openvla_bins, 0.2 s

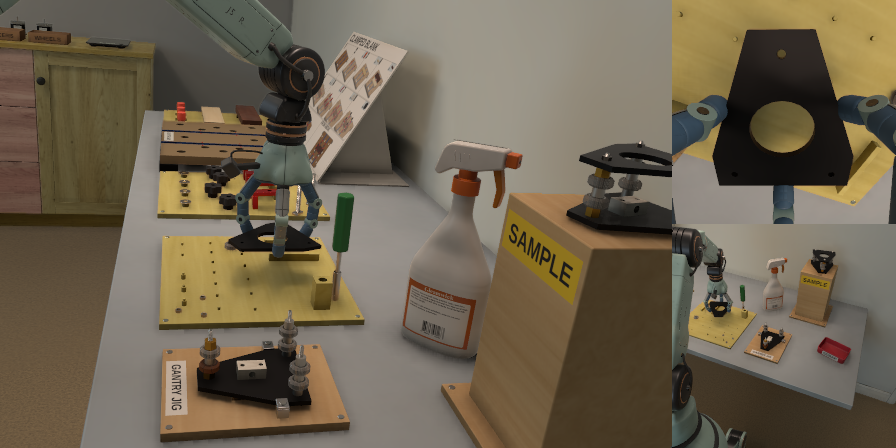R -91 17 1011, -11 94 34, -12 -35 93, 86, tips 0 -52 146, 44 24 147, -43 25 146. Base. Camera 440, 10 -93 -34

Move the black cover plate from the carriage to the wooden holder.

136 122 159 129 118 123 127 128 128 128 128 128 128 128 128 128 128 128 128
